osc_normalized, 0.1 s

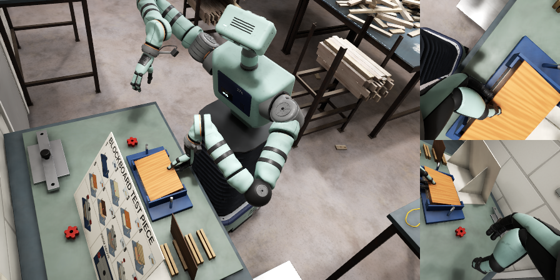R 420 -199 1052, 0 0 -100, 97 26 0, 46, tips 12 10 104, 18 68 105, 4 68 105. L 491 76 891, 85 -25 -47, 42 -21 88, 2, tips 13 -31 105, 18 -48 105, 3 -44 105. Base. Camera 945 599 1830, -52 -43 -74, -74 66 14

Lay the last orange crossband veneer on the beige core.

[0.000, 0.000, 0.000, 0.000, 0.000, 0.000, -0.15, 0.000, 0.000, 0.000, 0.000, 0.000, 0.000, 0.000, 0.000, 0.000, -0.023, 0.009, 0.004, 0.003, 0.015, 0.000, 0.62, 0.000, 0.012, 0.000, 0.000, 0.000, 0.000, 0.000, -0.011, 0.004, 0.000, 0.000, 0.000]
